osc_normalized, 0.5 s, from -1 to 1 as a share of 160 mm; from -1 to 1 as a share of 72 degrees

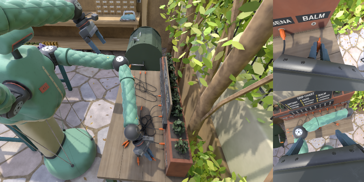R 555 32 1381, 50 0 -87, 1 -100 0, 110. L 861 -325 865, 54 -27 -79, -44 -90 0, 13. Base. Camera 817 -718 1761, -7 73 -68, 100 8 -1

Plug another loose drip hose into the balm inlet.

[0.001, -0.004, 0.000, 0.000, 0.000, 0.000, -1.00, 0.224, -0.055, -0.061, 0.001, -0.006, 0.322, 0.99, 0.000, 0.000, 0.000]
